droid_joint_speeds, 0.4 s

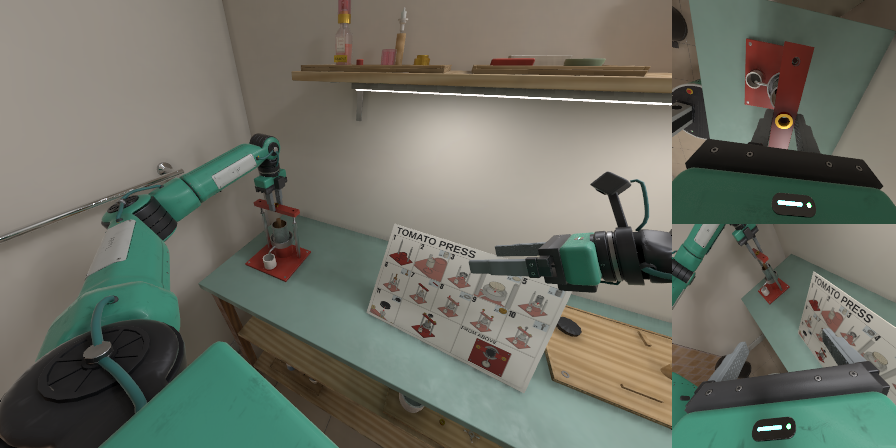R joints 56 24 -30 119 -96 87 12, 510 -15 385, 13 81 -58, 91 -33 -25, 110. L joints 74 70 -61 76 -98 102 101, 585 623 239, 0 -1 -100, 99 14 0, 32. Torso joints 631. Base. Camera 128 52 658, 67 45 -58, 56 -83 0

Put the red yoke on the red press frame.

[0.00, 0.00, 0.00, 0.00, 0.00, 0.00, 0.00, 0.00, -0.04, 0.01, -0.01, 0.01, 0.00, -0.04, 0.00, 0.80, 0.000, 0.000, 0.000, 0.000]
